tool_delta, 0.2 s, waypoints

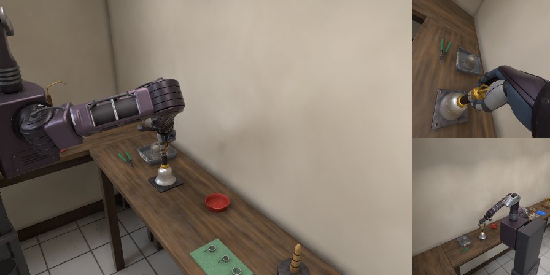R -158 609 1093, 0 100 0, -2 0 100, 25, tips 12 20 105, 20 57 106, 5 58 105, -8 34 55, -18 33 50. Base. Camera 768, 1 46 89, 100 -1 0

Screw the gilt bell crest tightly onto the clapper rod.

R500500500500500498495t500506498i500497500m500497500r500500499l500500500
